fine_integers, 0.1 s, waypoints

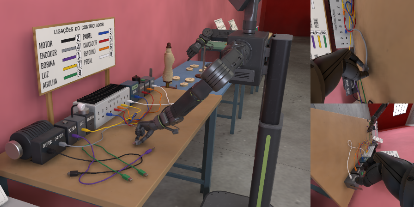R 450 -368 224, 58 5 -81, -9 100 0, 14, tips 12 21 104, 13 58 105, 6 36 62, -8 34 55, -18 33 50. L 415 486 15, 37 60 -71, -86 51 -3, 4, tips 12 -27 105, 13 -50 106, 6 -37 54, -8 -35 48, -18 -34 44. Base. Camera -143 1684 652, 35 -88 -33, -92 -38 2
45041,-36789,22363,-1157,25208,331,1373,1248,2067,10438,1271,5769,10538,571,3631,6173,-830,3356,5548,-1810,3299,5005,41492,48589,1532,-12094,20845,4656,383,1214,-2734,10487,1326,-5006,10574,574,-3749,5410,-808,-3549,4809,-1793,-3420,4396,0,0,0

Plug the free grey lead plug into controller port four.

45107,-36864,22413,-1080,25248,323,1416,1263,2072,10440,1245,5694,10534,569,3638,6189,-833,3349,5548,-1758,3322,4949,43556,46193,5532,-9968,21697,3770,0,1247,-4022,10003,1617,-3592,10067,571,-3749,5419,-908,-3649,4709,-1793,-3520,4296,0,-59,-1
